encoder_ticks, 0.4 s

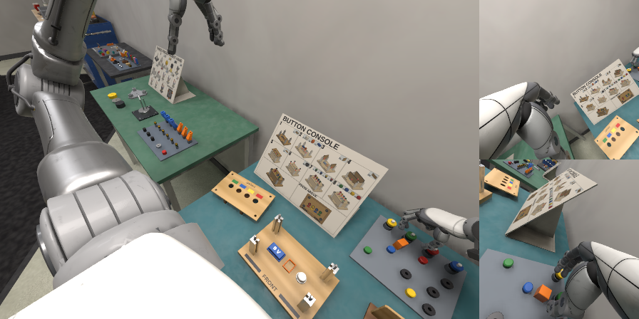R joints 55 34 -58 80 76 -53 -21, 713 -68 900, 0 0 -100, 38 92 0, 52, tips 13 17 134, 26 84 135, 7 85 136, -11 43 71. L joints -13 88 69 123 102 -105 30, 367 531 1380, 0 0 -100, -100 0 0, 104, tips 9 10 133, 25 -112 135, 7 -113 135, -11 -113 131. Torso joints 815. Base. Head 50 44. Camera 107 65 1517, 46 55 -70, 77 -64 0
2674,2429,1390,2958,2914,1447,1809,52,13,17,134,26,84,135,7,85,136,-11,43,71,1896,3046,2831,3450,3207,852,2394,104,9,10,133,25,-112,135,7,-113,135,-11,-113,131,815,0,0,2048,2618,2552

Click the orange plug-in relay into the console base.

2668,2409,1385,2922,2918,1459,1778,40,14,22,134,26,77,136,7,77,136,-11,43,70,1896,3046,2831,3450,3207,853,2394,104,9,10,133,25,-112,135,7,-113,135,-11,-113,131,815,0,0,2048,2618,2552
